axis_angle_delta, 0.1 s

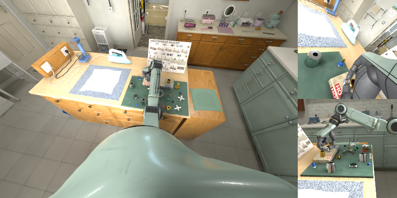R 770 -114 88, -1 0 -100, 96 28 -1, 6, tips 22 37 129, 24 71 130, 8 54 78, -14 50 69. Camera 100 -13 762, 55 -10 -83, -18 -98 0

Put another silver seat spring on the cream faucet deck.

position: 2.5 -2.0 0.1; rotation: -0.41 -0.87 -0.28 0.7; gripper: 0.0; thumb: 0.0 0.3 -0.1; index: 0.0 -0.4 -0.2; middle: 0.0 0.0 0.0; ring: 0.0 -0.1 0.1
